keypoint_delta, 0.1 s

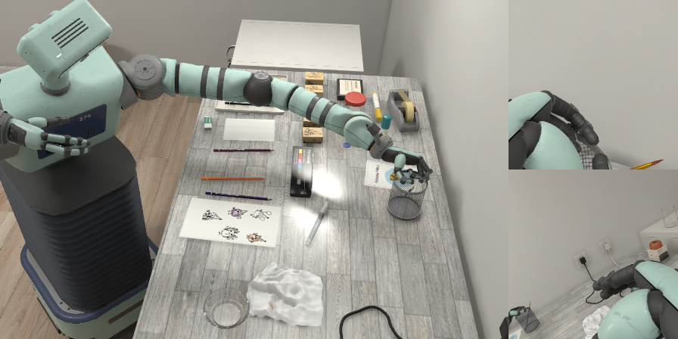R -340 647 824, 76 35 54, 59 -2 -81, 81, tips 13 -10 103, 18 89 104, 3 90 105. L 387 896 945, 16 30 -94, -98 -6 -19, 5, tips 15 -25 90, 16 -50 92, 5 -36 57. Camera 1004, 0 67 74, 100 0 0

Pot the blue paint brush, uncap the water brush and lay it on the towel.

R500500500500500500500500500 L500500500490499498510501502t499506500i498491500m500500504
